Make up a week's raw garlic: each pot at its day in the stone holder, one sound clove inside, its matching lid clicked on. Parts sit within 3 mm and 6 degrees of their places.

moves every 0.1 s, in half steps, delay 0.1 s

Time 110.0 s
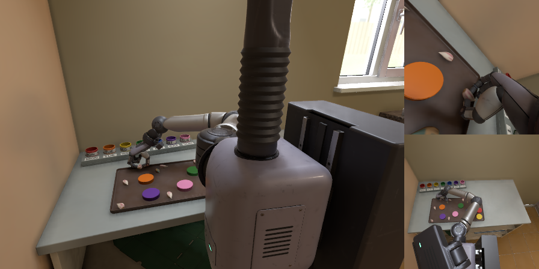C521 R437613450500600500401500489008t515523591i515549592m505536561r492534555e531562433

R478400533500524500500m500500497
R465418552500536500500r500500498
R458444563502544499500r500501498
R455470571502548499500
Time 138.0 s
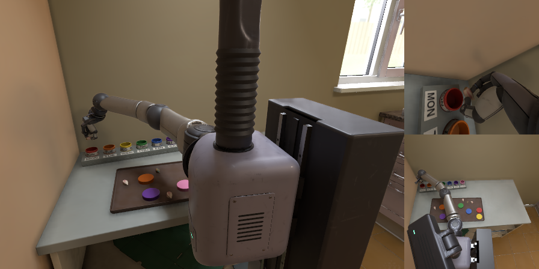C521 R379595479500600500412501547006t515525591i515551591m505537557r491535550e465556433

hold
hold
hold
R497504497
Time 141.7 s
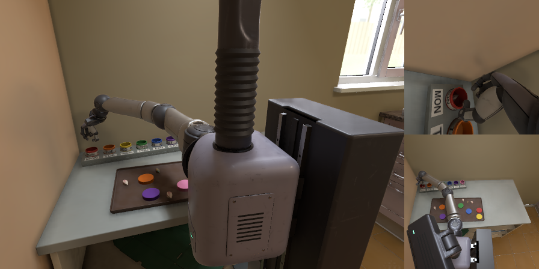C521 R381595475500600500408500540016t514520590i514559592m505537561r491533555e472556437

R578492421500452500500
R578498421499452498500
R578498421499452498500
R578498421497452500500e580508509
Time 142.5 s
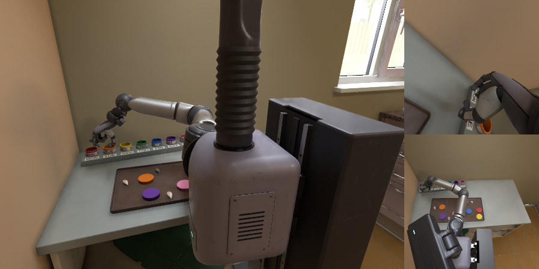C521 R406593451499600500401499488016t514520590i514559592m505536562r491533555e502560444

R575498421499452498500
R575504421499450498500
R576518422499450498500
R571536426499454498500
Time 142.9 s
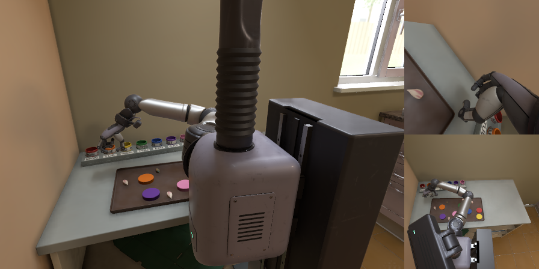C521 R417593440499600500407500464016t514520590i514559592m505536562r491533555e512562443

R559556439499462498500
R541570456498474501500
R523566474498484501500
R510552487
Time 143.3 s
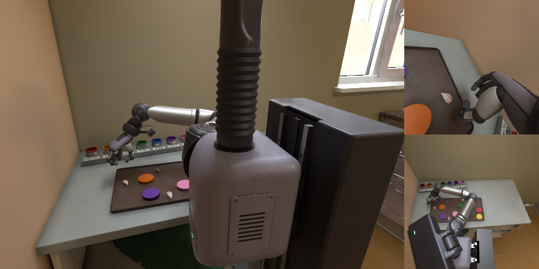C521 R429600428500600500419500441016t514520590i514559592m505536562r491533555e520565441

R503530495
hold
hold
hold
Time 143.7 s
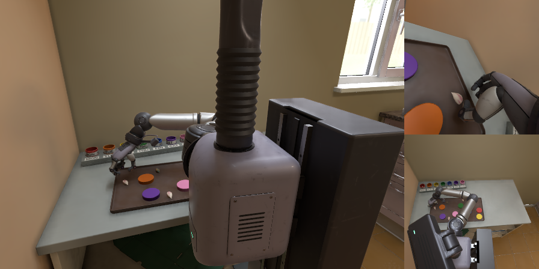C521 R431607426499600500421499438016t514520590i514559592m505536562r491533555e522565441

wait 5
R497500497
hold
R496500498
hold
hold
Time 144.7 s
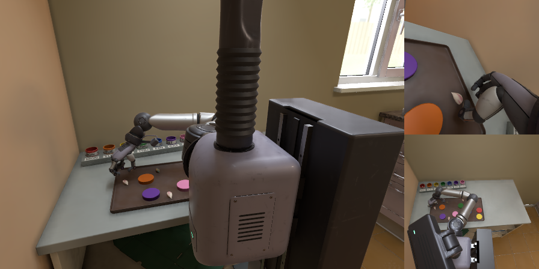C521 R430608426499600499421499438016t514520590i514559592m505536562r491533555e521565441

hold
R500514497502500499500
R499530496502498499500
R499542496502496499500
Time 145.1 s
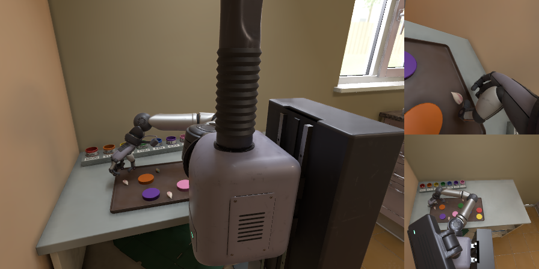C521 R430609426499600500421499438016t514520590i514559592m505536562r491533555e521565441

R499544498502496499500
R499538498
R500530497
R500524497
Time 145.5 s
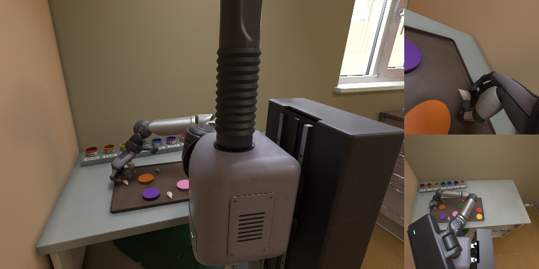C521 R430616426500600500422500437016t514520590i514559592m505536562r491533555e520565441

R500520497
hold
R499508498
hold
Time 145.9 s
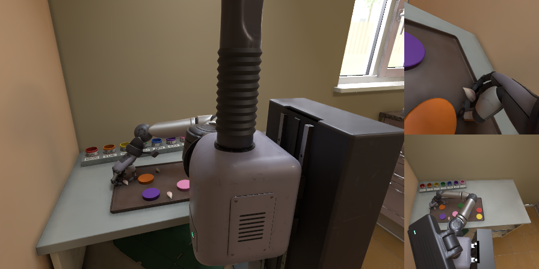C521 R430618426500600500422500437015t514520590i514558591m505536562r491533555e520565441

Ri500502501
hold
Ri499503501
R499502498t500505500i500496501
R499500498
hold
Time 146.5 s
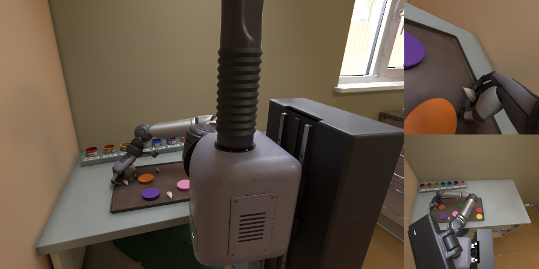C521 R430618426499600500422500437013t514522590i514557591m505536562r491533555e520566441

Rt501503500i501495500
Ri501495500
Rt500502500
Rt500499499i500499499
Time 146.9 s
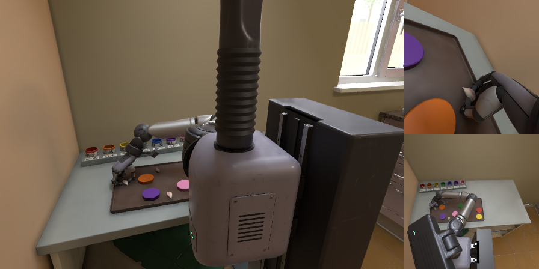C521 R430618426500600500422500437007t515525591i515553592m505536562r491533555e520565441

Rt500501499i500498499m500500498r500501498
R502500499m500500497r501500497
R500496497t500503499i500497499
R499488498m500500497r500500498
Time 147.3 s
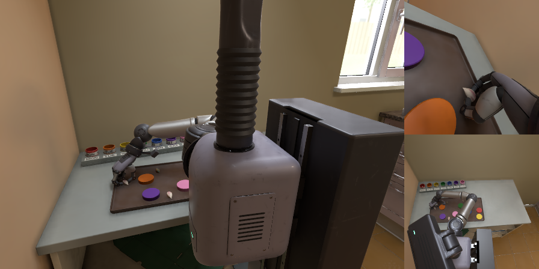C521 R430618426500600500422500437007t514525590i515552591m505537560r492534553e520565441

R499476498m500500497r500500498
R499456498
R499436498i500497499m500500498r500501498
R492416509500504500500
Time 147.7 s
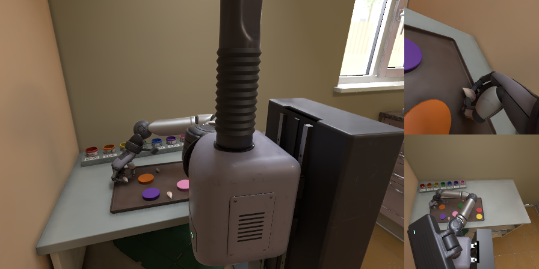C521 R430614426500600500422500437007t514525590i515552591m505537557r492534551e520565441

R483400527500512500500
R468406552500522500500
R452428578500534500500
R441458598500544500500
